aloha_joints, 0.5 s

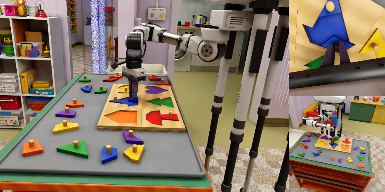R joints 39 98 -87 125 -82 88 51, 597 159 45, 0 0 -100, 58 -81 0, 13. Torso joints 547. Base. Camera 566 1123 388, -2 -94 -34, -100 0 4
[0.682, 1.702, -1.519, 2.188, -1.432, 1.538, 0.885, 0.12, 0.547, 0.000, 0.000, 0.000]

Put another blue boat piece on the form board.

[0.694, 1.701, -1.513, 2.194, -1.430, 1.542, 0.823, 0.00, 0.547, 0.000, 0.000, 0.000]
